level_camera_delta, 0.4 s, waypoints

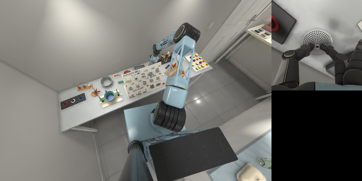R 238 957 873, -1 100 -2, -48 -2 -88, 16, tips 0 -20 175, 30 124 158, 0 19 178, -30 121 160. Base. Camera 984, 0 89 45, 100 0 0

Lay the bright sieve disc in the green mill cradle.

R499480500500500500484t500508497i500486510m500483494r500488509 B500500500
